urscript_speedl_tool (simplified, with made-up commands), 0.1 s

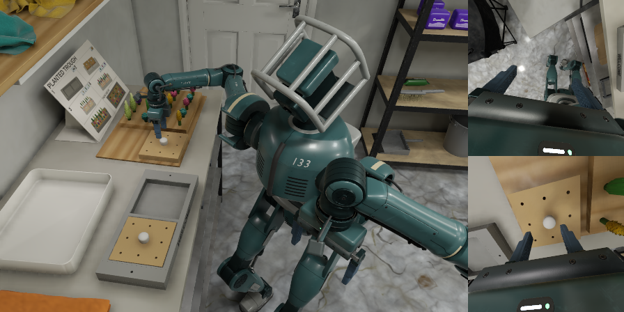R -268 854 1120, 1 100 -1, 15 1 99, 56. L 182 608 397, 0 100 0, -70 0 71, 110. Base. Camera 960, 1 66 75, 100 -2 0

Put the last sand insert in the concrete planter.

right: speedl(in_tool([0.002, 0.008, 0.006, 0.00, 0.00, 0.00]), a=5)
right: rq_move(125)
left: speedl(in_tool([0.000, 0.000, 0.000, 0.00, 0.00, 0.00]), a=5)
left: rq_move(0)
set_base([0.000, 0.000, 0.00])
